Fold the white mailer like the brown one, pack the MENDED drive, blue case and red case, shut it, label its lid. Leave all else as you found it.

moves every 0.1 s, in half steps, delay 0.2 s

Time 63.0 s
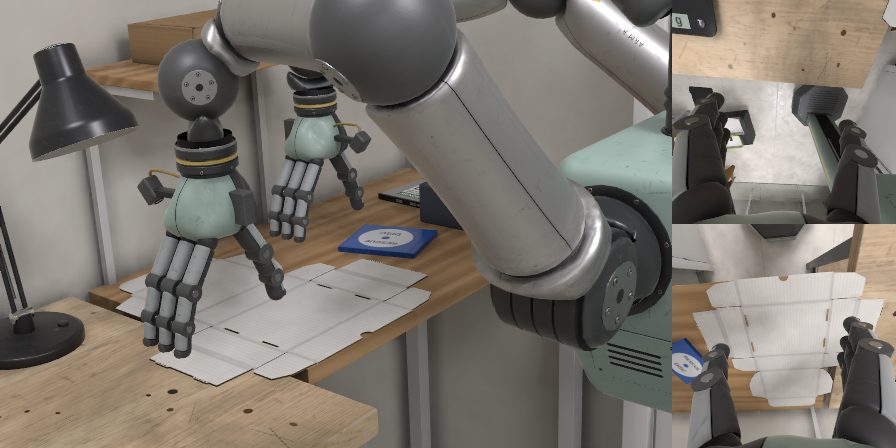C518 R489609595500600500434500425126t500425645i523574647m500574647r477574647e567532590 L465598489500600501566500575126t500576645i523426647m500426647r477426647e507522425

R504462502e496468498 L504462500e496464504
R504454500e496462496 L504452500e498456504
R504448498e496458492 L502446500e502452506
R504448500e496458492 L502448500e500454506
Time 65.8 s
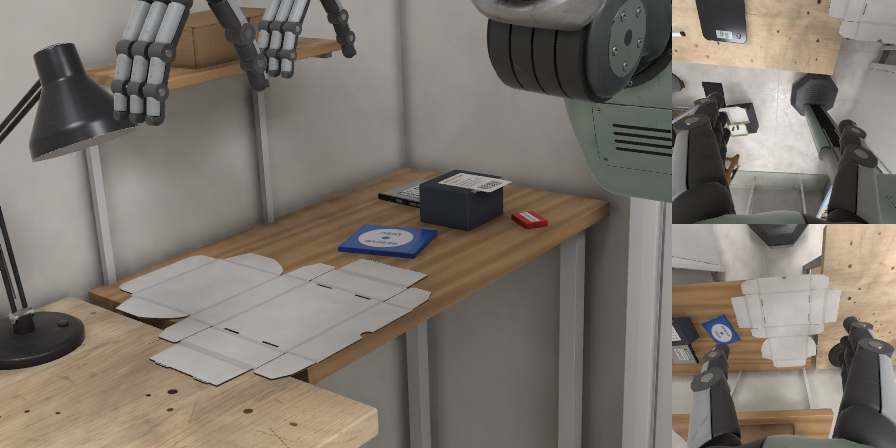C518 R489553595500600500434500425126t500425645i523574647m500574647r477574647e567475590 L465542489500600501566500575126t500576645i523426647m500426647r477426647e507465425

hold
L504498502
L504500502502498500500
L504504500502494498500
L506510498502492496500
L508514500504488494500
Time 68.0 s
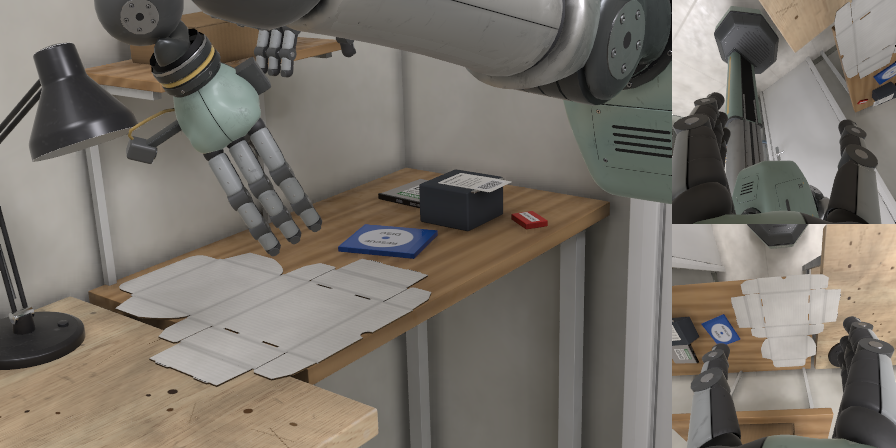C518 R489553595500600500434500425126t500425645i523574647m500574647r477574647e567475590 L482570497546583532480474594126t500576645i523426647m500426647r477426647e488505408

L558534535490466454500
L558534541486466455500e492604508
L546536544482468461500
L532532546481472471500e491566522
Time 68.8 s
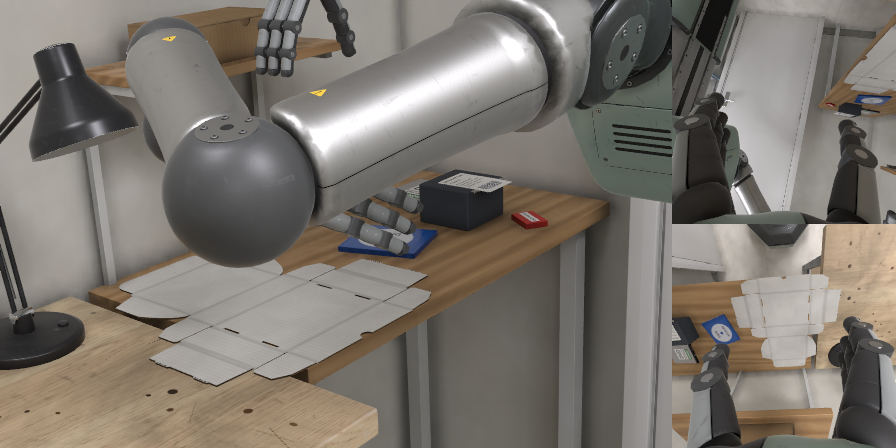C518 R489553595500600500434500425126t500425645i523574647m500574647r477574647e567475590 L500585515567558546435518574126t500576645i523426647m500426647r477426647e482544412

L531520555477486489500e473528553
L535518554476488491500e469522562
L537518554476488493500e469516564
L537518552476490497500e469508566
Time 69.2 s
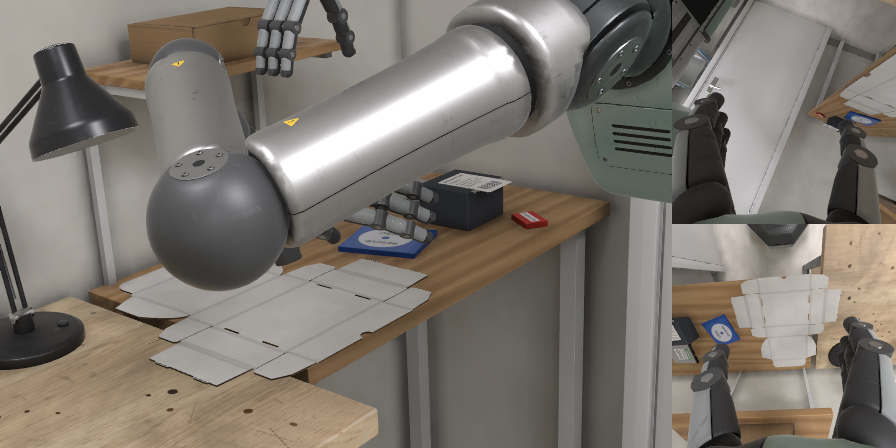C518 R489553595500600500434500425126t500425645i523574647m500574647r477574647e567475590 L505591527568559544430536561126t500576645i523426647m500426647r477426647e477552422

L534518546474490499500e469498568
L534518542472490501500e470490572
L532520538472490505500e472484572
L528520535472488507500e473476569
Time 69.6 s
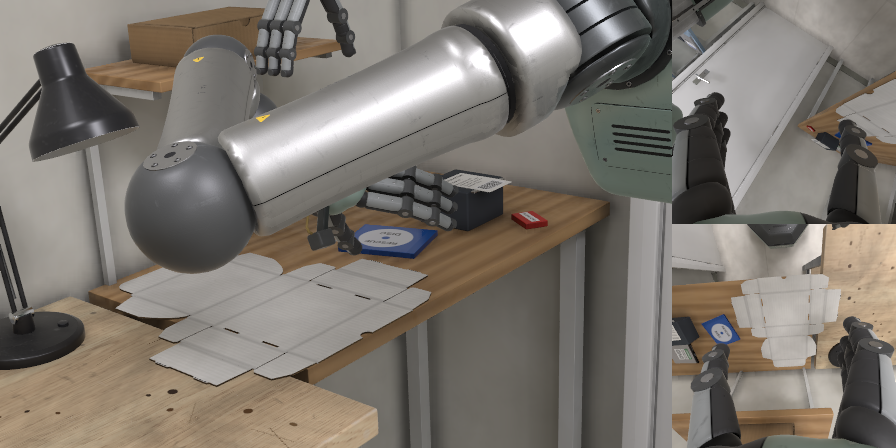C518 R489553596500600500434500425126t500425645i523574647m500574647r477574647e567475590 L512595538567565537427549548126t500576645i523426647m500426647r477426647e470554435

L524522531473488511500e475468569
L517522525475488513500e479464565
L511520519477486515500e483460563
L505522514477486519500e487456557
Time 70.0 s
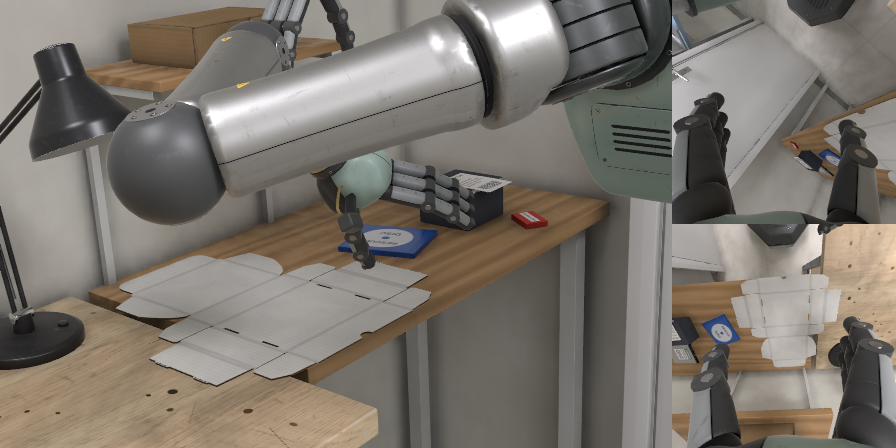C518 R489553595500600500434500425126t500425645i523574647m500574647r477574647e567475590 L517600545560575528421552531126t500576645i523426647m500426647r477426647e464549450

L497522510477484521500e489450559
L490520506479484521500e493450552
L482518505481484521500e496448546
L476518503483482523500e498446544
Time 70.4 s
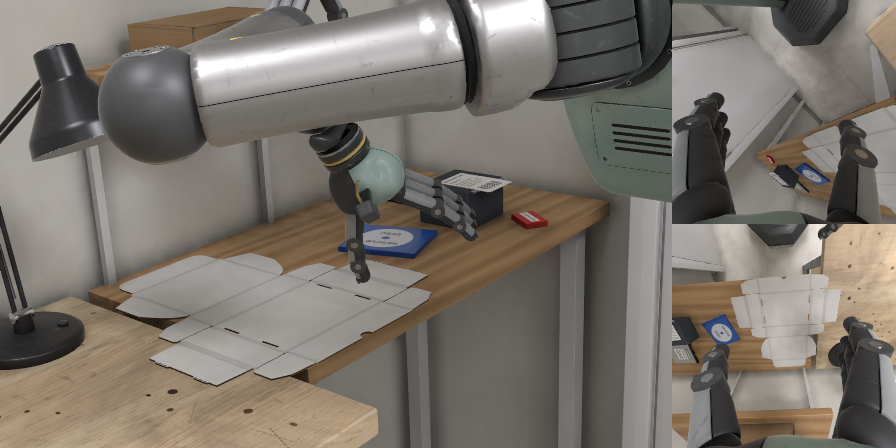C518 R489553595500600500434500425126t500425645i523574647m500574647r477574647e567475590 L517606548547586520412545512126t500576645i523426647m500426647r477426647e461540463

L472516499485482525500e502442542
L468510498487482525500e506444540
L466508496489482523500e508450534
L462506496489482523500e507450530
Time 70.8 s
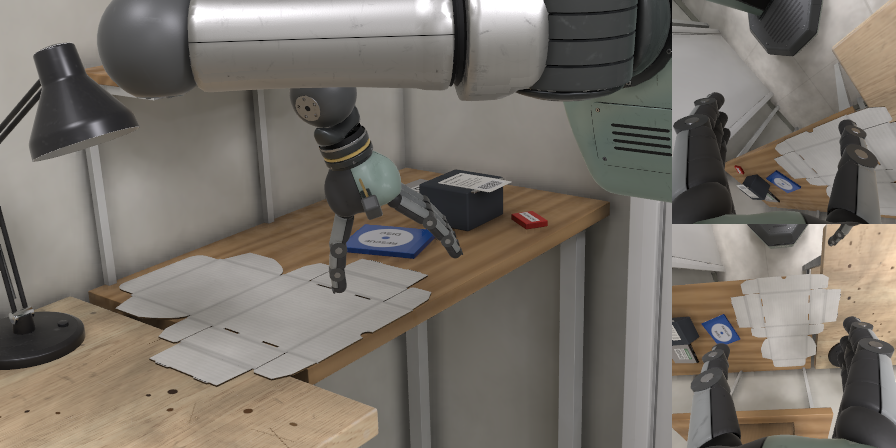C518 R489553595500600500434500425126t500425645i523574647m500574647r477574647e567475590 L510610548529595514405530496126t500576645i523426647m500426647r477426647e461528472

L462504496491484522500e509454530
L462500496493484522500e509458526
L464498494495486518500e509462518
L466498494497488516500e509468514
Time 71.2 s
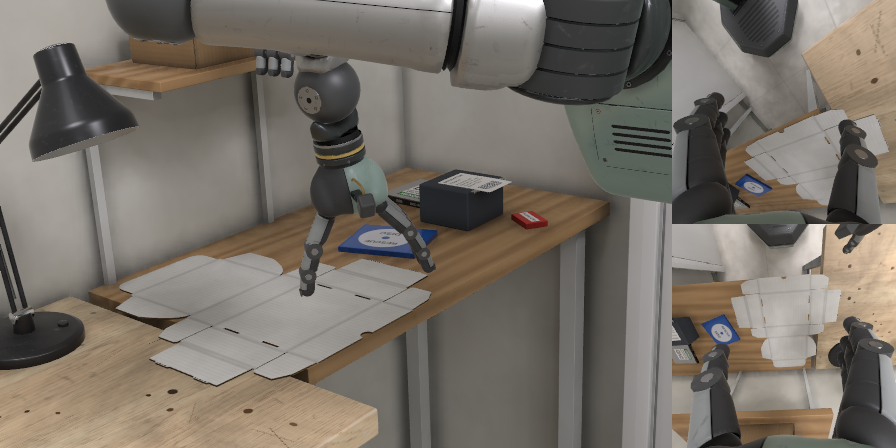C518 R489553595500600500434500425126t500425645i523574647m500574647r477574647e567475590 L501612547512599509403514481126t500576645i523426647m500426647r477426647e462517478

L470496494497488516500e509472514
L474496495497490514500e509474516
L478494495499492512500e509478512
L484494497498494508500e506484510
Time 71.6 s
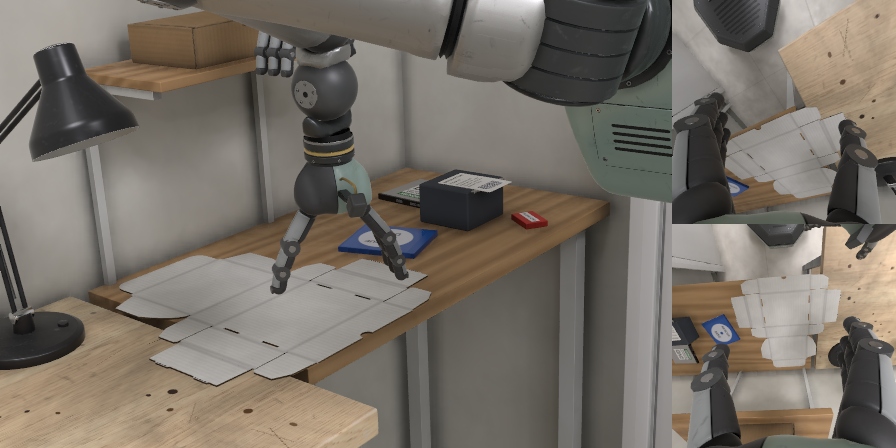C518 R489553595500600500434500425126t500425645i523574647m500574647r477574647e567475590 L493611546500600507404502472126t500576645i523426647m500426647r477426647e464510481

L492496496498496506500e504490508
L496498498500496504500e502496506
L500498500
L502498500500500500500
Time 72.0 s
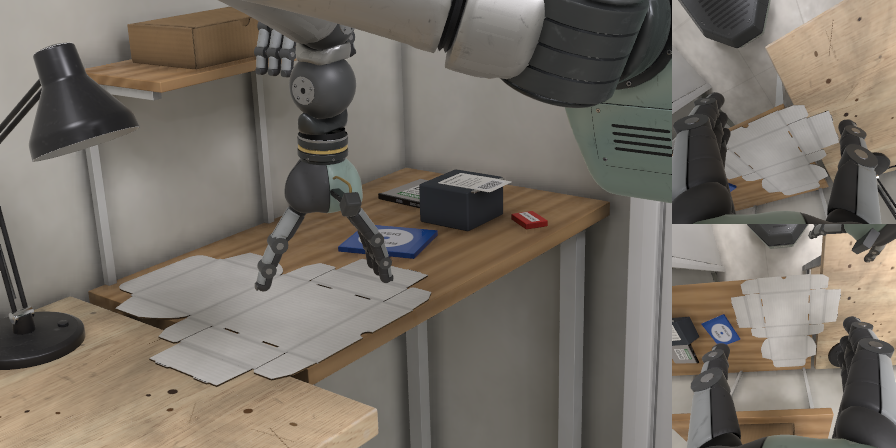C518 R489553595500600500434500425126t500425645i523574647m500574647r477574647e567475590 L489611545494600506405496468126t500576645i523426647m500426647r477426647e465506482

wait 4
L506498500
L506496500
hold
hold
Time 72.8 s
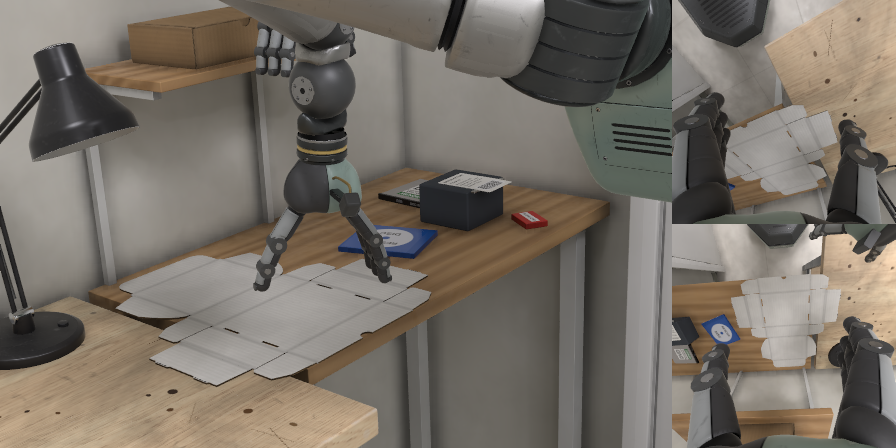C518 R489553595500600500434500425126t500425645i523574647m500574647r477574647e567475590 L489611545494600506406496468126t500576645i523426647m500426647r477426647e465505482

L504498500
hold
Li500499500r500499500
Li500492496r500492496
Li500483492r500483492
Li500481489r500481489
hold
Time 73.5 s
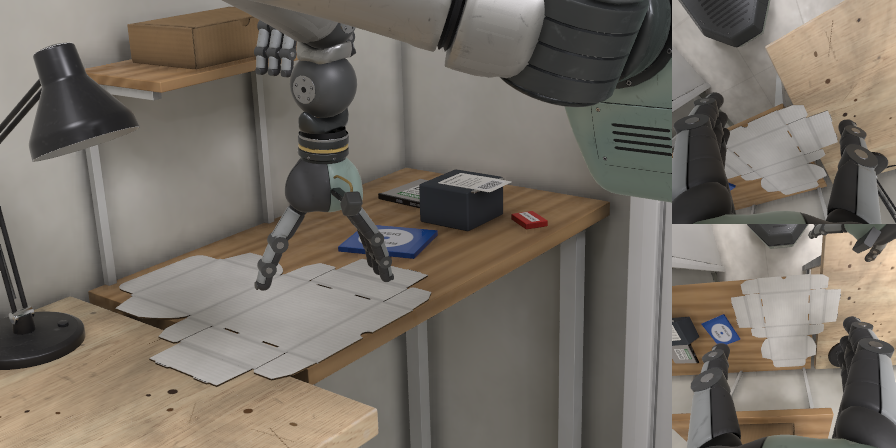C518 R489553595500600500434500425126t500425645i523574647m500574647r477574647e567475590 L490610545494600506405496468126t500576645i523424646m500426647r477424646e465505482

Li500492493r500492493
Li500493494r500493494
hold
hold
R504528510500502500500 L513510511498512500500t500497500i500491492m500503500r500491492
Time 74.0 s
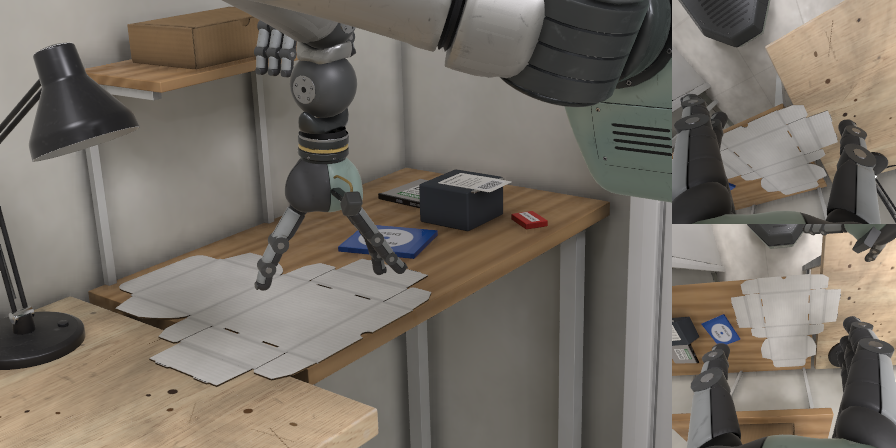C518 R489553595500600500434500425126t500425645i523574647m500574647r477574647e567475590 L490611545494600506405496468126t500576645i523407637m500426647r477407637e465505482

R505558520500504500500 L523522523496524498500t500493500m500507500
R505576528500504500500 L528530531496530496500t500490500m500510500
R505572528500504502500 L526528533496530496500t500489500m500510500
R505570524500504502500 L525528529496530498500t500490500m500510500
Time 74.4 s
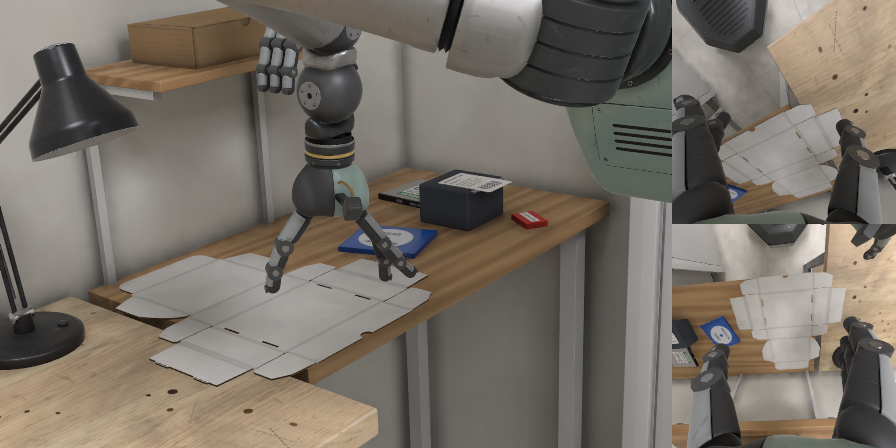C518 R489561598501600500433501426126t500425645i523574647m500574647r477574647e566478593 L492614548495600505402496479122t500571645i523403634m500431647r477403634e466506487

R505568522500504500500 L529526525496530498500t500492500m500511500
R505570522500504500500 L529526525496530498500t500494500m500511500
R505568522500504502500 L527528527496530498500t500494500m500511500
R505570524500504502500e489540519 L527526527498528500500t500494499m500511499e518512547
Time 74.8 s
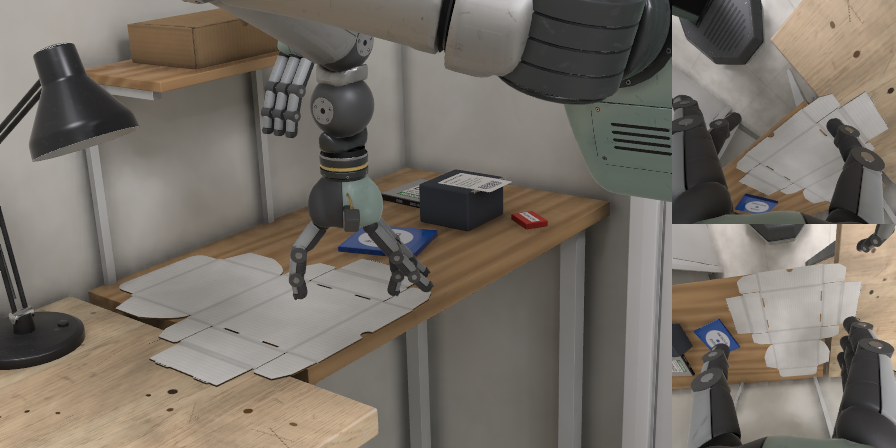C518 R489577604501600500430500428126t500425645i523574647m500574647r477574647e565486601 L498620555498600502400498501099t500560646i523402634m500444647r477402634e468510496

R505570526500504500500 L527524525500526504500t500493499m500511494e520510545
R505570524502504500500 L525520523504526510500t500492499m500512490e520506541
R503568522502504502500 L523516521509524516500t500492500m500511487
R503570522500504502500e489560521 L523512519511522517500t500491497m500504493
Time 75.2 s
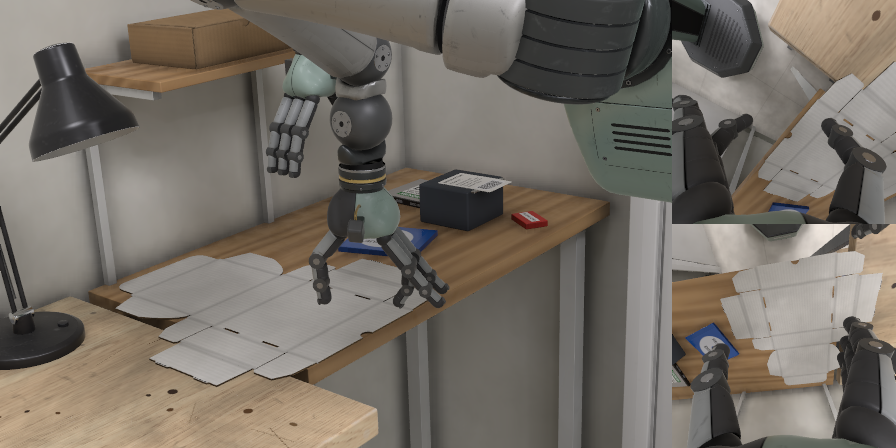C518 R490592609501600499428500430126t500425645i523574647m500574647r477574647e563494605 L503626560497600501403497522078t500553645i523402634m500458644r477402634e472513506

R503570524500504502500e489564519 L523514519509522520500t500491494m500504493
R505570524502504502500 L523514519509522520500t500491491
R505568524502504502500 L525514519511520517500t500491488
R503568524500504502500e488566509 L525514517511520517500t500495493
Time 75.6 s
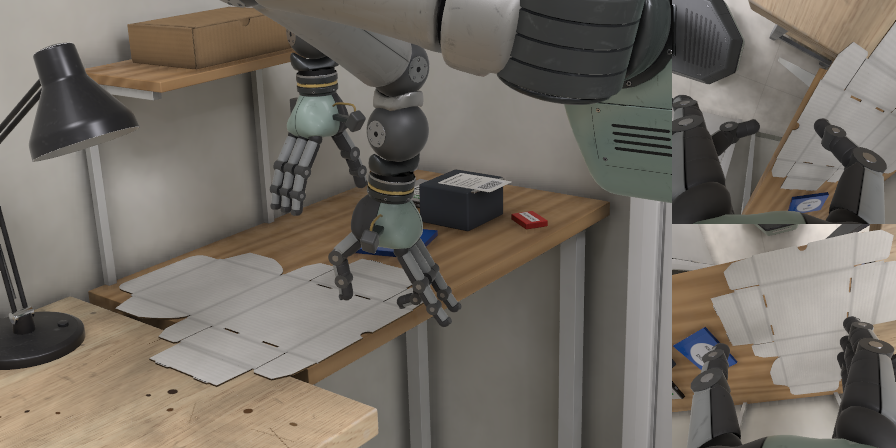C518 R490608614500600500426500433126t500425645i523574647m500574647r477574647e561505609 L507630565484598509409482538059t500543642i523402634m500467633r477402634e477514515

R503570522500504500500 L525514517509522520500t500497495
R505572524502504500500 L525514517509524520500t500498497
R503568522502504502500e490566501 L525514517511522519500t500498498
R503566522502504502500 L525514515511520517500t500498502i500496497m500505498r500496497
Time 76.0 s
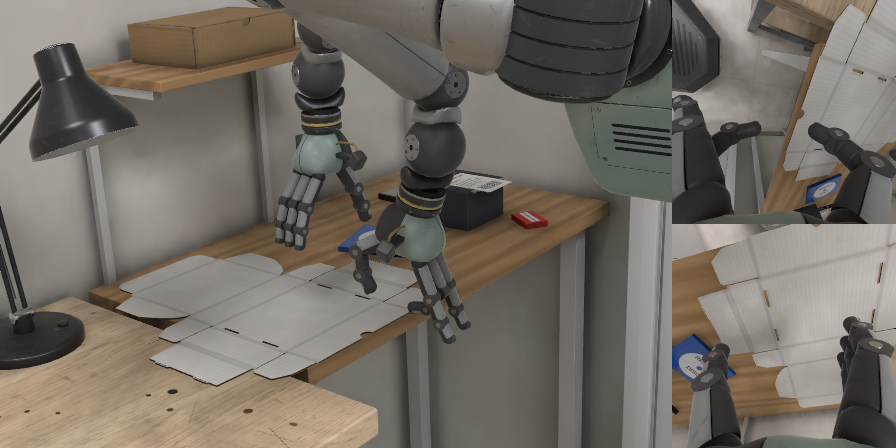C518 R490623620500600500424500435126t500425645i523574647m500574647r477574647e560518612 L512633570473594520420467550050t500536632i523402634m500468631r477402634e484516525

R505562520500504502500 L523514513509520516500t500501501i500495495m500499500r500495495
R503538512 L514508509505514512500t500500499i500497497m500499500r500497497
R502514504 Li500497497r500497497
Lt500499498
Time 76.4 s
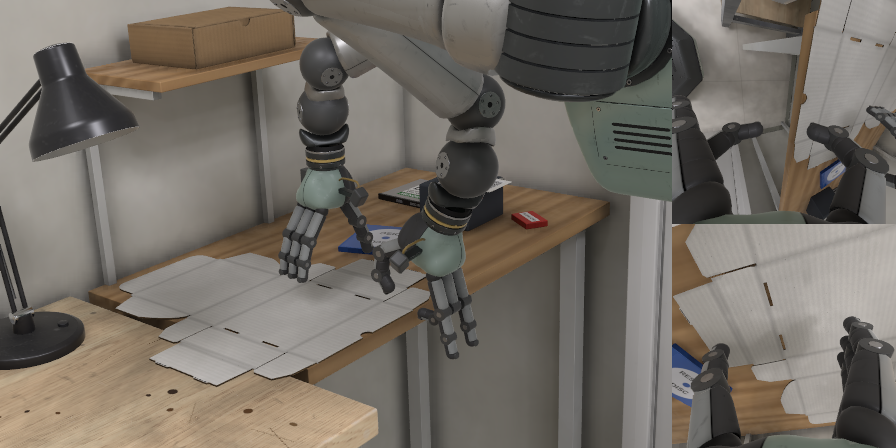C518 R490637625499600501422499437126t500425645i523574647m500574647r477574647e558530611 L517636573466589530433454558047t500534632i523400631m500470630r477400631e492519533

hold
R502498496 L502500498
hold
hold
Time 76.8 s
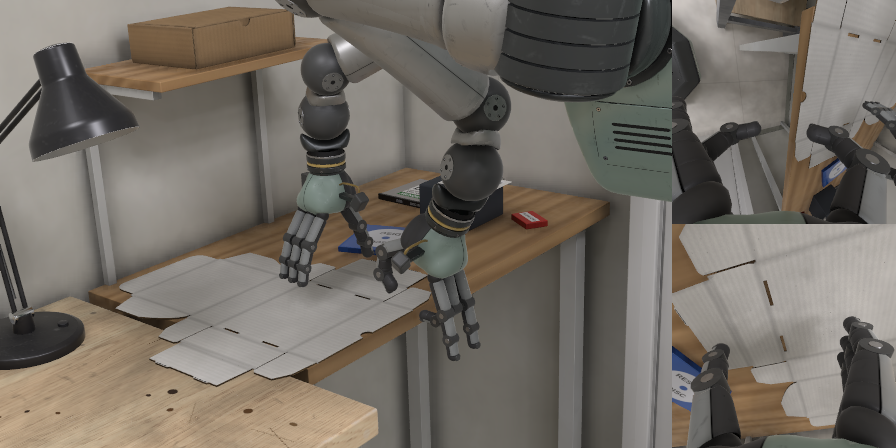C518 R490638625498600501422499437126t500425645i523574647m500574647r477574647e558532611 L517636574465588531434453559048t500534630i523398629m500468630r477398629e493520535

L502498498
R504496496
L500498496
R504496496
hold
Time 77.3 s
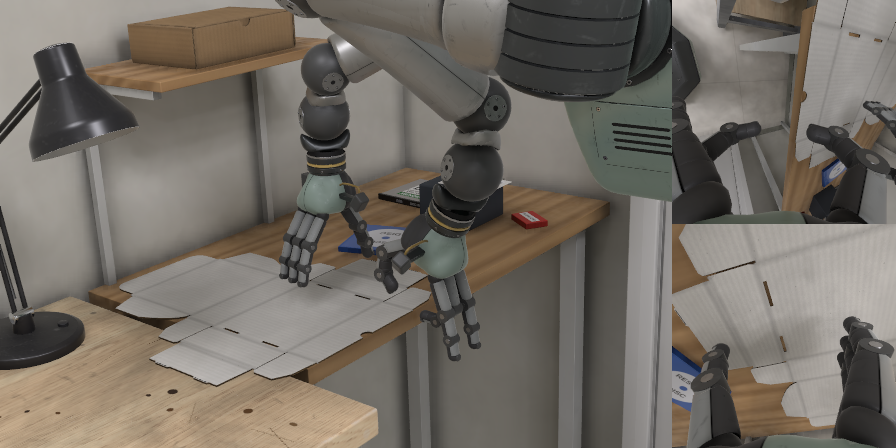C518 R490638625498600501422499437126t500425645i523574647m500574647r477574647e558532611 L517636574465588531434453559048t500533629i523398629m500468630r477398629e493520535

hold
R502528498502502498500 L502520498
R502556496504502498500e481564471 L504542498e496548500
R502558494e485566473 L502554498e490566495
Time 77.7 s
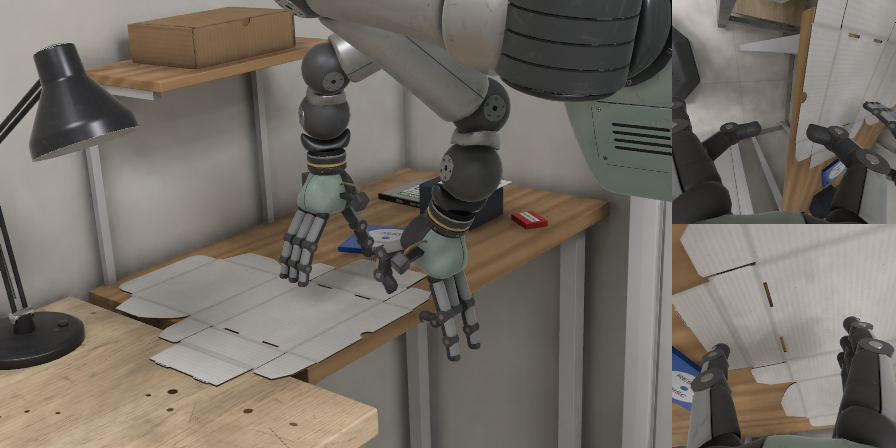C518 R490638625498600501422499437126t500425645i523574647m500574647r477574647e559531611 L517637574465588531434453559048t500533629i523398629m500468630r477398629e493520534

R506536498 L500552498e488558495
R524516493 L504552498e488560491
R547514488502498498500 L504550500e485564485
R561512485i500498501 L500530502
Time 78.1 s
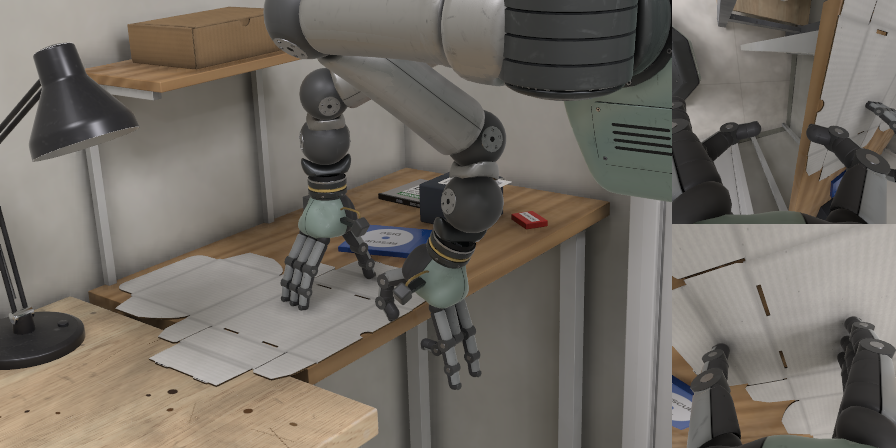C518 R490648624498600502422500438126t500425645i523575646m500574646r477574647e557541608 L517648574465588531434453559048t500533629i523398629m500468630r477398629e492531534

R565512485m500498501 L496508502
R565512485i500496502r500498501 L498498502
R567510483500498496500i500495502m500497501 L498498504
R565510483t500498499m500496501 L496498504
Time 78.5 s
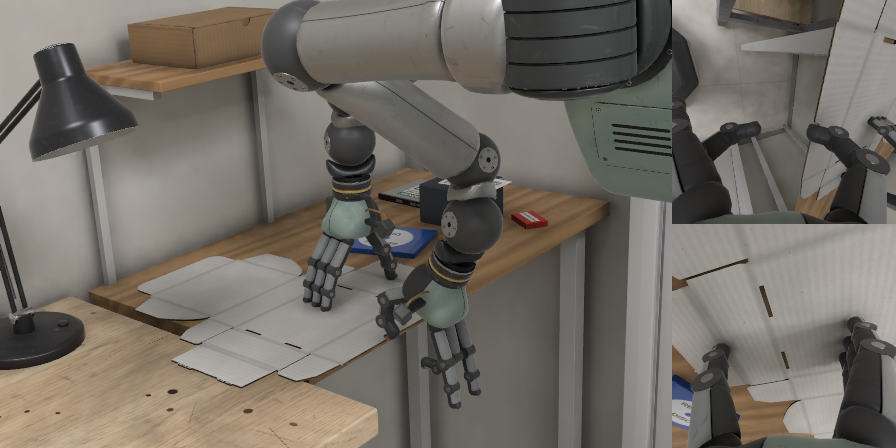C518 R501648622498600502422500438126t500425645i523577645m500576646r477576646e565537619 L516654574464588531434453558048t500533629i523398629m500468630r477398629e491540532

R563512485i500494502r500497501 L496498504
R563512485m500496502 L496498502
R561510485i500494503m500496502r500497501 L496498502
Ri500494503 L496498502
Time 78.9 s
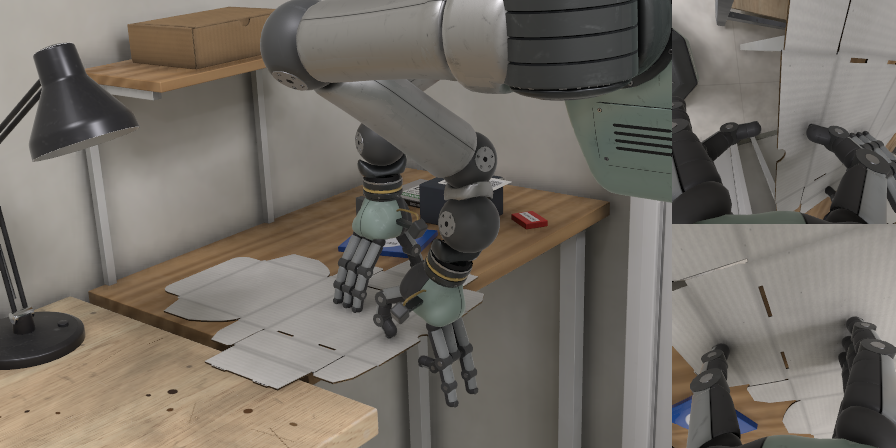C518 R512648620498600502422500437126t500424645i523576646m500575646r477575646e575536626 L516654575465588531434453558048t500533629i523398629m500468630r477398629e490539532

R514512497502500496500i500494503m500496502 L496498504e485508489
R504512498502502496500t500499500i500493503
L498498498
hold
